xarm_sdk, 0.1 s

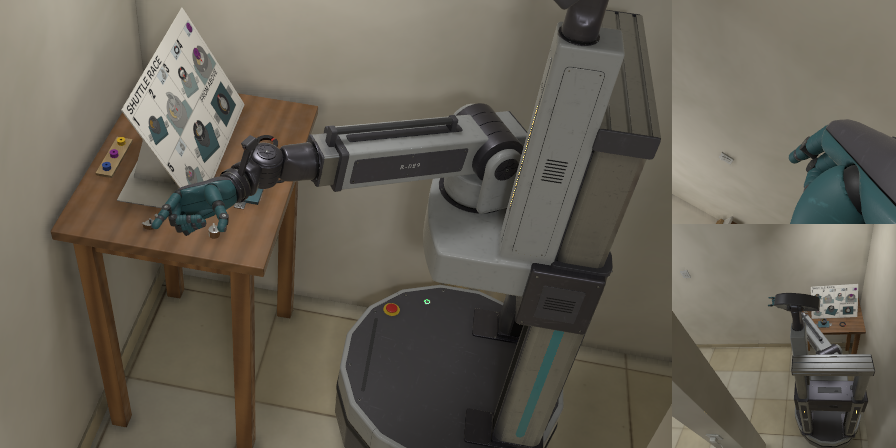R 552 468 318, -15 98 10, 99 15 -7, 65, tips 15 -10 122, 16 103 119, 6 36 87, -9 32 78, -18 33 71. Base. Camera 179 1488 1377, 8 -71 -70, -98 -17 6
arm.set_servo_cartesian([552.1, 467.7, 318.1, -35.0, -83.3, -46.4])
arm.set_gripper_position(592)
arm.move_thumb(14.9, -10.0, 122.0)
arm.move_index(16.0, 103.2, 118.6)
arm.move_middle(6.3, 36.3, 86.7)
arm.move_ring(-8.5, 31.6, 78.3)
arm.move_little(-18.3, 32.5, 70.7)
base.move(0.0, 0.0, 0.0)

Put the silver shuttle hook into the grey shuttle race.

arm.set_servo_cartesian([552.1, 467.8, 318.1, -35.0, -83.3, -46.3])
arm.set_gripper_position(593)
arm.move_thumb(14.8, -9.7, 122.0)
arm.move_index(15.9, 103.4, 119.0)
arm.move_middle(6.3, 36.4, 87.4)
arm.move_ring(-8.6, 31.8, 77.9)
arm.move_little(-17.8, 32.8, 71.1)
base.move(-10.2, 26.6, -3.2)
